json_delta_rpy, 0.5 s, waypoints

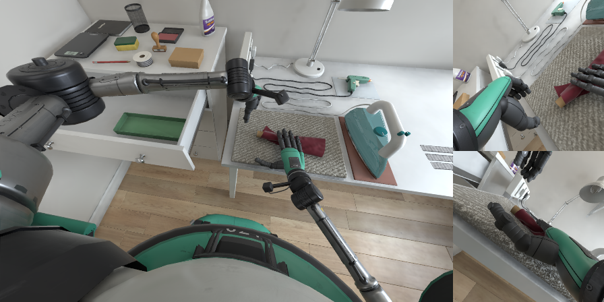R 435 -141 -21, 48 6 -88, 87 13 48, 95, tips 118 39 41, 27 145 96, 4 153 102, -18 145 97, -40 124 84. L 515 2 129, 1 1 -100, -96 28 0, 57, tips 15 -11 125, 21 -83 125, 4 -83 125, -12 -83 122, -28 -86 109. Base. Camera 125 13 533, 48 10 -87, 17 -99 -2

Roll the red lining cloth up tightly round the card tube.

{"right": {"position": {"x": -7.3, "y": -0.2, "z": -1.3}, "rotation": {"roll": 0.2, "pitch": 0.4, "yaw": -0.2}, "grip": 0.98, "thumb": {"thumb_x": 0.0, "thumb_y": 0.3, "thumb_z": -0.1}, "index": {"index_x": -0.1, "index_y": -1.5, "index_z": 1.8}, "middle": {"middle_x": 0.1, "middle_y": -0.7, "middle_z": 0.4}, "ring": {"ring_x": 0.1, "ring_y": -0.1, "ring_z": 0.1}, "little": {"little_x": -0.3, "little_y": -1.3, "little_z": 1.5}}, "left": {"position": {"x": -0.1, "y": 0.1, "z": -0.2}, "thumb": {"thumb_x": 0.1, "thumb_y": -0.2, "thumb_z": 0.0}, "index": {"index_x": -0.1, "index_y": 0.5, "index_z": 0.0}, "ring": {"ring_x": 0.0, "ring_y": -0.2, "ring_z": 0.0}, "little": {"little_x": 0.0, "little_y": 0.5, "little_z": 0.0}}, "base": {"forward": 0.0, "left": 0.1, "turn_left": 0.0}}
